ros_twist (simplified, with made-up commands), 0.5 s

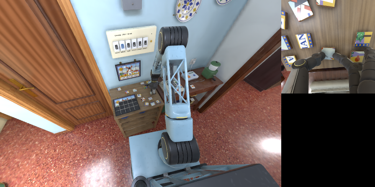R 688 -80 29, 0 0 -100, 100 -1 0, 22, tips 0 -21 175, 30 114 166, 0 25 178, -30 111 168. Camera 14 189 894, 61 -12 -78, -19 -98 0

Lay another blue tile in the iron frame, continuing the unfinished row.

twist: {linear: {x: -0.002, y: 0.007, z: 0.033}, angular: {x: 0.00, y: 0.00, z: 0.04}}
gripper: {position: 0.007}
thumb: {thumb_x: 0.000, thumb_y: 0.000, thumb_z: 0.000}
index: {index_x: 0.000, index_y: -0.022, index_z: 0.013}
middle: {middle_x: 0.000, middle_y: 0.000, middle_z: 0.000}
ring: {ring_x: 0.000, ring_y: -0.007, ring_z: 0.005}
